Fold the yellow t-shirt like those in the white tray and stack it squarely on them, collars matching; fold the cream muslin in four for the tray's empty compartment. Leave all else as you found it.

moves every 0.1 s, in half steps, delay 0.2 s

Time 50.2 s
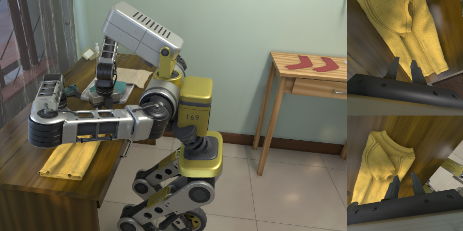C531 R437666509491600501579506561030e447583574 L406664477500600500564500423031e426607406

R498502512502470500500 L491504550500530500500e482494545
R498506510504470501500 L496508553500532500500
R498508510505470503500e501500504 L500512557500534500500
R498508510505470503500e501502506 L500510557502532500500
R496508511502470502500e501504508 L500510557502532500500
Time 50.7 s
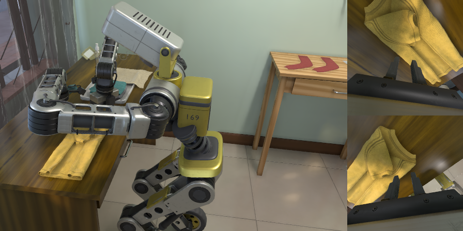C531 R436667512490600502556504583030e447585578 L404665491501600499536499407031e420607422

R496510511504470501500e499508510 L498510555500532500500
R496508511505470503500e501506510 L498510557500532502500
R498508510504472501500e501506510 L500510557500534502500
R498508510502472502500 L500510557500534500500
R498510510502472502500 L500512555502530500500
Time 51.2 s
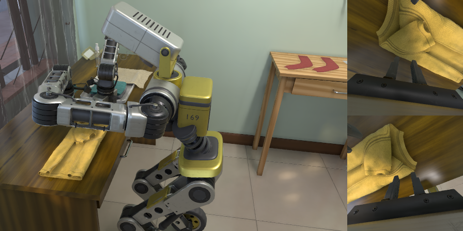C531 R435669515488599502531502595030e447587581 L403668506500600499507499400031e417609436

R497514508502478502500 L500518544502522500500
R497518507502488502500 L501522532500512500500
R499520504502494500500 L502524526500508500500
R499520504502494500500 L502522524500506502500
R498512502500496500500 L500514516
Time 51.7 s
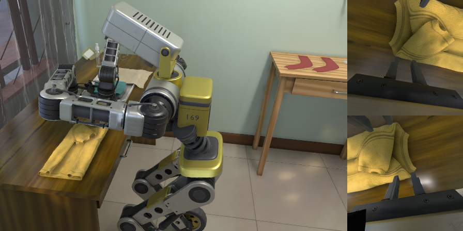C531 R435673517487599502515500599030e446589582 L404673517501600500488500401031e416613447

L501506506
hold
hold
hold
R500502500
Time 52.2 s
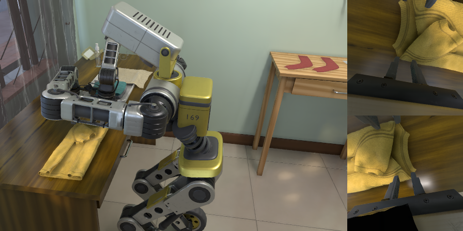C531 R434674518487599502513500599030e446590582 L404674519500600500487500401031e416614449

R500504500 L504504497
R500508500 L506508497
R502508498 L506510497
R502508498 L506508499
R500508498 L508508499
R500510498 L508510497
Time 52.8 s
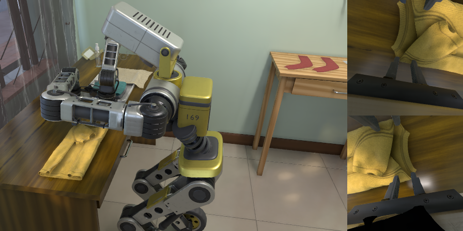C531 R435676517487599502513500599030e445591582 L405676519500600500487500401031e416615448

R500510498 L506510497
R500510500 L504510497
R500510500 L502512500
R502512500 L500512500
R500512500 L500512500e500498502
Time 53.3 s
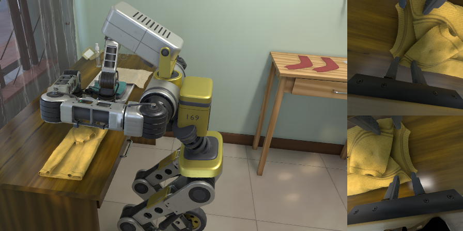C531 R434678517487599502513500599030e444592581 L406678518500600500487500401031e416616447

R500512500 L500512500
hold
hold
hold
R500502502
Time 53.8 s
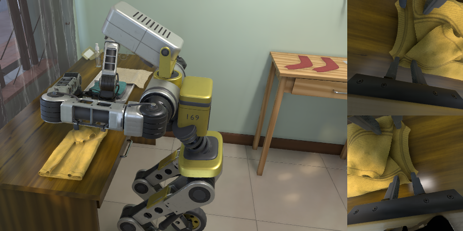C531 R435681517487599502513500599030e443594581 L406681518500600500487500401031e416616448

L500504500
R500504500
L500504500
R498504500
L500506500
R498506500
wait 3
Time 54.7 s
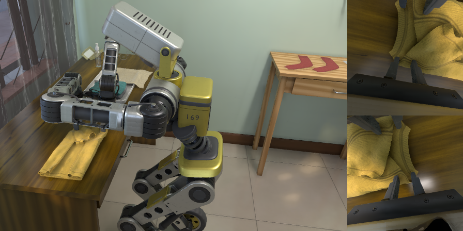C531 R435681517487599501513500599030e443594581 L406681519499600500487500401031e416616448

R500504502500500500492 L500504500500500498492
hold
R498506500 L500506500500500498492
R498506500502500500492
L500506500500500500494
R500506502502500500494
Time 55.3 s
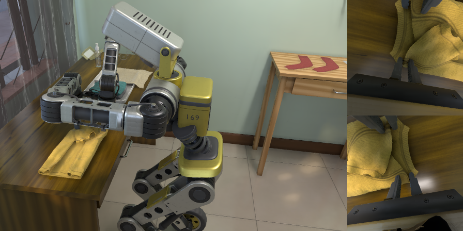C531 R434681517486599501513501599015e443594581 L406681518500600500487500401015e416616448

L500504500500500500497
R501504504502500500497 L500506500
L500506500500500500497
R500506502500500500497
hold
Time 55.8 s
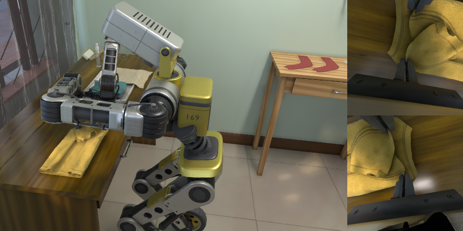C531 R434681517486599502513500599003e443594581 L406681518500600499487499401004e416616448

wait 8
L500508500
hold
L500506500
hold
hold
R501498508502500498500 L501498506502502498500
R502490514 L502492514
R504492524502502500500 L504492526
R505496532 L505494534
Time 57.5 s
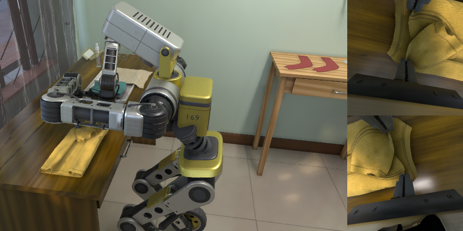C531 R435680518487599502513500599002e444594582 L406681519501600500487500401003e416616449

R504498538 L503498536
R504498538 L503500536
R503498536 L503498536
R505500536 L506498538
R505500536 L505498536
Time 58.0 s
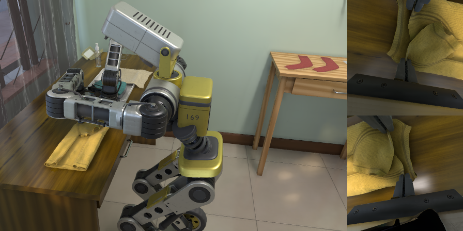C531 R436679528487599503513499599002e449593591 L407680529501600500487500401003e417617458

R503498536 L503500536
R503498536 L503500536
R505500536e529498532 L506498538
R505500536 L505498536
R503498536 L503498536
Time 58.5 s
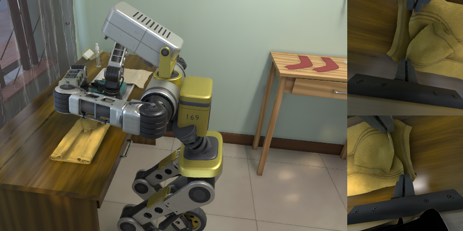C531 R437679536487599503514499599002e455594599 L409679537501600500486500401003e420618465

R503498536 L503500536e517498534
R505500536 L506500538e519498536
R505498536 L505498536e519498536
R503498534500500500500 L503498534
R503500520 L501500522
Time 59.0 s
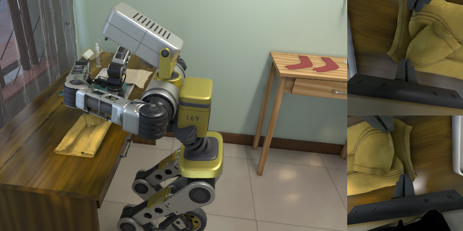C531 R438679546487599502514499599002e464596607 L410679547501600500487500401003e424618476

R501502508
hold
R500500500
hold
R500490498502500500500 L500490498502500500500
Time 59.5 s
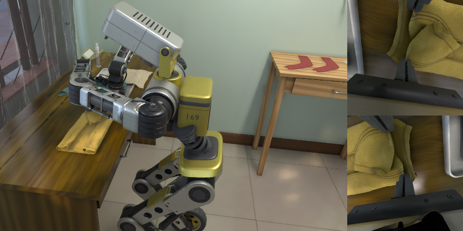C531 R438678549487599503513499599002e468596611 L410679551501600500487500401003e427618481

R499474496504500499500 L499474496506500499500
R499462492506500499500 L499462494508500499500
R499458490506500499500 L499458490506500499500
R498460484508500499500 L498460484506500497500
R497462480508500499500e485464470 L497460480508500499500
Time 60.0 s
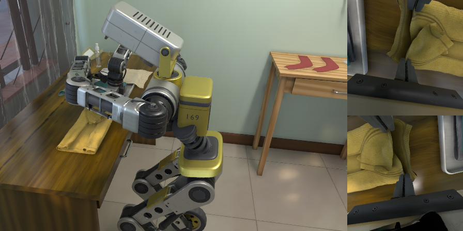C531 R438673548487599506513496599002e468594610 L410673550501600504486504401003e425616478

R496462474508500499500e483464466 L496462476508500499500
R498464472506500499500e485466464 L496464472506500499500
R495466468506500499500 L495466468506500499500
R495466464506500499500 L495466464508500499500
R494470460508500499500 L496470460508500497500
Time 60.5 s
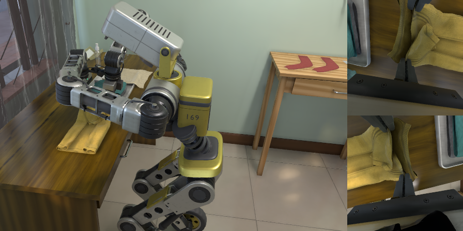C531 R438663542488599512513489599002e464585602 L409663544502599510487510401003e421612468

R494472456508500499500 L496472458506500497500e490484445
R493476454506500499500 L494474456506500499500
R495478452506500499500 L493476454506500499500
R495482450508500499500 L493482451508500499500
R494484448508500499500 L494484448508500499500
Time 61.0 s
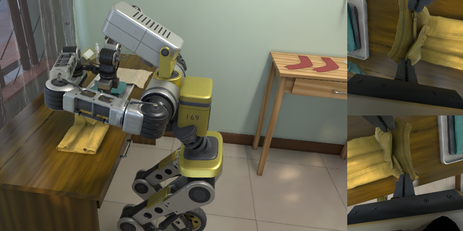C531 R436655531489598518513483598002e458578589 L408655533503599517487517402003e418608454

R494488446506500499500e480484436 L494488448506500499500
R492492447506500499500 L494492448506500499500
R492494447506500499500 L492496447508500499500
R494498446508500499500 L492498447508500497500
R494504446508500499500 L492502449506500497500e508508442
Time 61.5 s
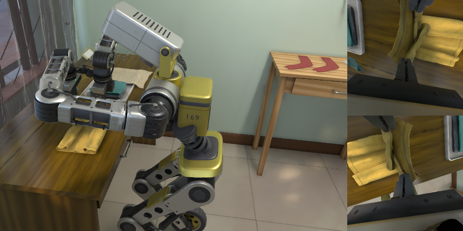C531 R434651517490596525513477596002e452574572 L406652519503597523487523404003e417609438

R494508446506500499500 L494506448506500499500e511506440
R496506458504500499500 L496506460506500499500
R499502480 L497502480
R499500496 L500500498500500500500
L500500502
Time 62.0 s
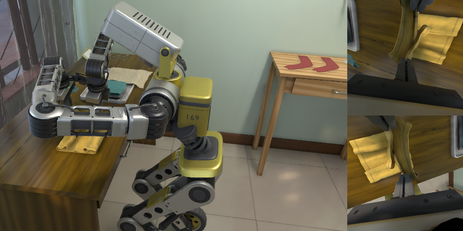C531 R433652504491595530513471595002e448575556 L405652507505596529488529405003e419611422

hold
hold
hold
hold
hold
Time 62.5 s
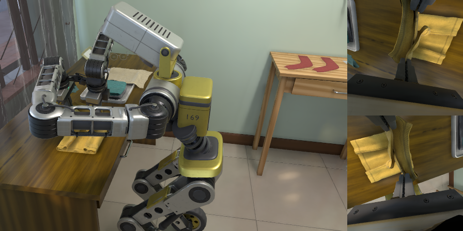C531 R433652504491595530513471595002e447575555 L405652507505596528488529405003e419611422

Re489514506
Re479528511
R499504494502500500500e478532503 L499502494
R496508476504500499500 L496508476504500499500
R496514458506500499500 L494514458508500499500
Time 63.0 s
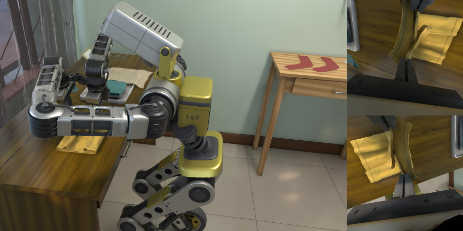C531 R433652504491595530513471595002e445578556 L405652507505596528488529405003e419611422

R495518452508500499500 L493518453508500499500
R495522454508500499500 L496522456506500499500
R496524458506500499500 L496524460506500499500
R494528462506500501500 L496526462508500499500
R495530466508500501500 L495530464508500499500
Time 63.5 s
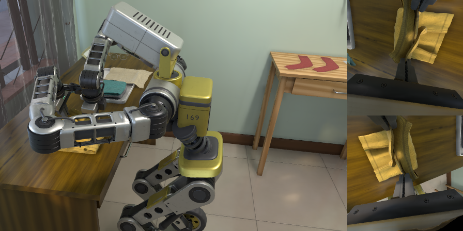C531 R432657492492593536512465593002e442585541 L403657495505594534488535407003e423617409

R497532468508500499500 L495532468508500499500
R498534472506500499500 L496534474506500499500
R497536478506500499500 L499536478506500499500
R497538482506498499500e492542471 L499538482506500499500e517516475
R498540486506498499500e478572485 L498540486508500499500e515514480
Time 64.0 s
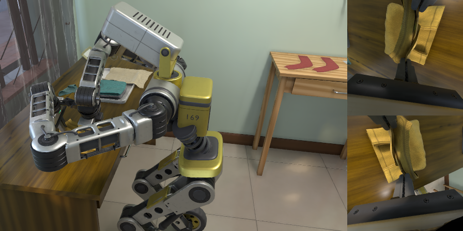C531 R431665485492591542512459591002e441590531 L402665488506592540488540409003e427622401

R499540490508500499500e471600496 L499540492508500499500
R499536494e476602500 L499536494506500499500
R502522498504500499500e488564502 L500522498
hold
L500500500
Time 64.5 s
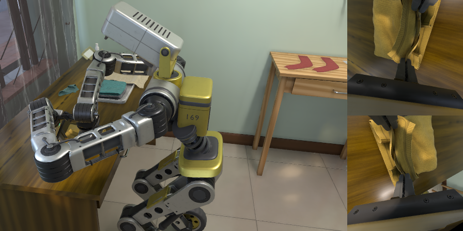C531 R431675482493588546512455588002e437610527 L402675485507589545488545412003e431627397

hold
hold
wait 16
R499500494496500501518 L499498494500500500517
R498498488492500501500 L498498488498500500500
R498498486490500501500 L498498486496500501500
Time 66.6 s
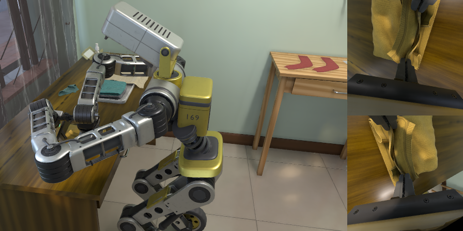C531 R431675482493588547511454588002e436612527 L402675485507589545488545412003e431627396

R498500486490500501500 L498500486494500501500
R497500482490500501500 L497500482494500501500
R497500478486500502500 L499500478492500501500
R496500474482500503500 L498500474490500501500
R496500472478502503500 L496500470490500501500
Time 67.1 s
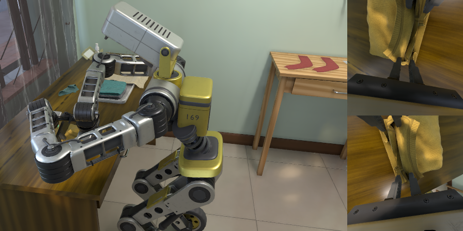C531 R430675478492592538512463592020e436612528 L401675481506591541488542410020e432626395

R495500468476502504500 L495500468490500501500
R497498464476500504500 L495498466488500502500
R497496464474500504500 L497496464486500502500
R495492464474500504500 L497492464486500502500
R496484470476500504500 L496484470488500502500
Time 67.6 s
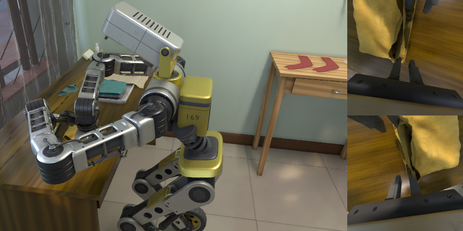C531 R429675471489597521513480597020e435613531 L401675474505594533488533407020e434625393

R497472478480500503500 L497472478490500501500
R499454490488500502500 L498454488
R499442496 L499442496
R500460498 L500460500
R500486500
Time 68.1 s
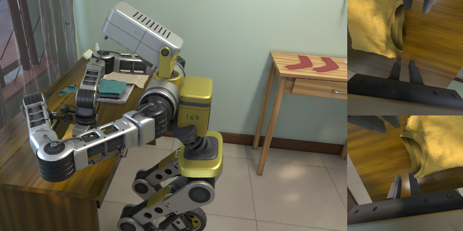C531 R428668464487599503514499599020e434611535 L400668467504597524487524404020e435621392

L500500502
hold
L500500500
hold
R500500500
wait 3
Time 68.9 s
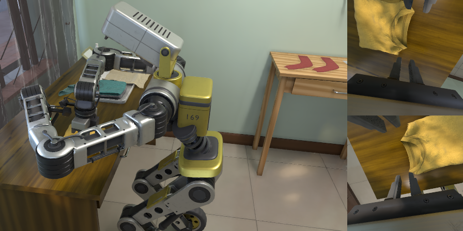C531 R428663464487599503514499599020e435609535 L400663467504597524487524404020e434619392

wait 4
R500498516500498498530 L498494484490490499500
R501496532498498498500 L496490470482482501500e500476502
R500496542497500496500 L495488464478478501500e500474502
R502496540497500496500 L497488464478476499500
R502496540499498496500 L496488462478476499500
R502496540499498496500 L497488464480476499500
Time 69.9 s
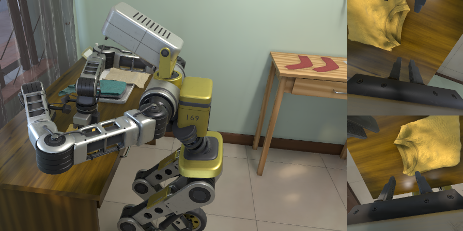C531 R428662472489599501513501599050e433609543 L399661460501599510502510401020e434615393

R498498541497498496500 L502488469488472500500
R494502541 L507488477494468501500
R492504542495498497500 L511488478498468500500
R492506542 L511488478500468500500
R492504542495500497500 L511490478500468498500
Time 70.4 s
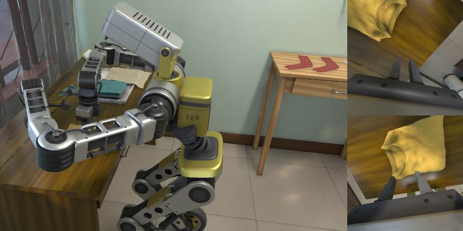C531 R428662481491600499511502599050e433610553 L399658453500600500526500403020e435613392

R492504542497498496500 L511488478500468498500
R492504542497498496500 L511488480500468500500
R492504542497498496500 L511488480500466500500
R489506536495500497500 L513490482500466500500
R487508532 L518492487500466500500
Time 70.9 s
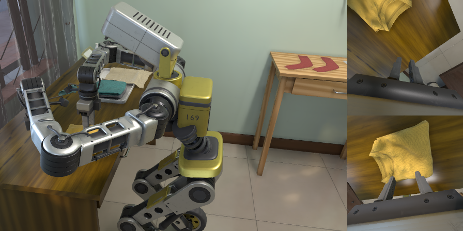C531 R426664494495600495510506599050e434613568 L403655447501600501556500417020e441613387

R486510528497498496500 L521492489500466500500
R486510528497498496500 L519490489500464498500
R484510529497498496500 L519490489500464498500e515490490
R486508530497498496500 L519492491500466500500
R486508530 L521492491498466500500
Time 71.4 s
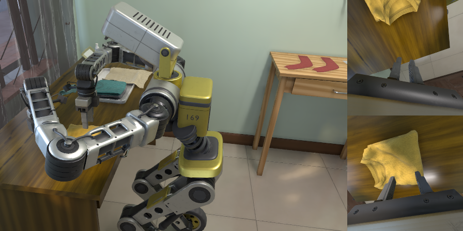C531 R422666502498600492509508599050e436616577 L408652443501600501580500439020e445612383

R486510528498500498500 L519492491498466500500
R489512520498500498500 L517490493500468500500
R494516511 L516492496500470500500
R497518505 L516492498500474498500
R499518504 L516492500500474498500
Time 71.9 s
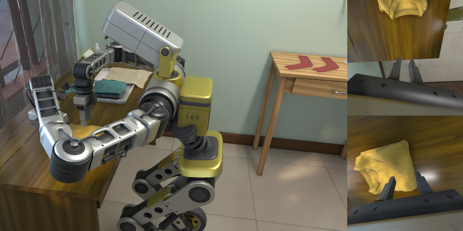C531 R419669508500599490508510599050e439618583 L412650441500600500594500466020e448612381

R497516505 L516492500500474500500
R497516505 L514492498500476500500
L508496499500484500500
hold
R500500500 L502500500
